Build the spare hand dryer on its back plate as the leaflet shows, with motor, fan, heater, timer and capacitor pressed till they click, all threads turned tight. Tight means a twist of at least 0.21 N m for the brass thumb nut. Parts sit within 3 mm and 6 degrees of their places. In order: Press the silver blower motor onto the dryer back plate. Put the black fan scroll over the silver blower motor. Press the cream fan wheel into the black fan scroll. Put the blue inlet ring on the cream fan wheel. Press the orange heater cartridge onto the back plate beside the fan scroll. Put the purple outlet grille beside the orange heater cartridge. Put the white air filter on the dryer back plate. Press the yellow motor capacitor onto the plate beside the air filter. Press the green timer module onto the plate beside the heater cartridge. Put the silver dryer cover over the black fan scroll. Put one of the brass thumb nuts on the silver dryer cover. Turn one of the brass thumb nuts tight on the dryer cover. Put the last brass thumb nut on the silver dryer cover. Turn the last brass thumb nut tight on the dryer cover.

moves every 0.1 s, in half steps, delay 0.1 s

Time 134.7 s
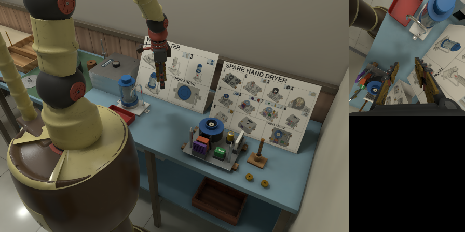C542 R483685521501600500487501599049e454532464

R429480580501480501503
R427480581503478503500
R429482580503478503500
R430482581501478501500
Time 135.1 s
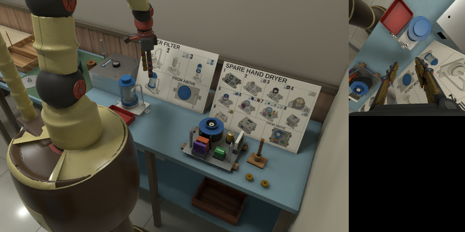C542 R466681540501600500470501595052e444534473

R430480581501478501504
R430480581501480501500
R430480581501480501500
R430480578501478501500
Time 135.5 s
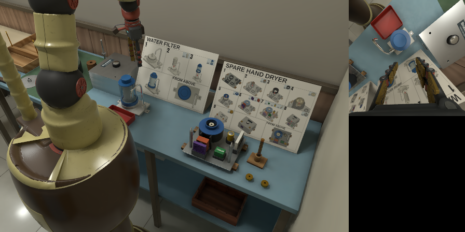C542 R453678556501600499458501591056e438536479

R430480578501478501503
R430480578503480500500
R429480580503480500500
R430480578501480501500
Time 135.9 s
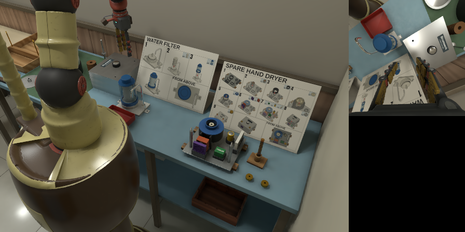C542 R436674576501600499442501582059e429543490

R432484577501480501503
R438496569501480501500
R447510558501484501500
R462534542504488502500
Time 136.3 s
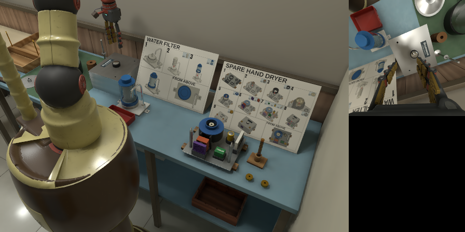C542 R422674591501600499431501573062e423552500

R476556527504492502500
R488574511
R496580501
R499572496
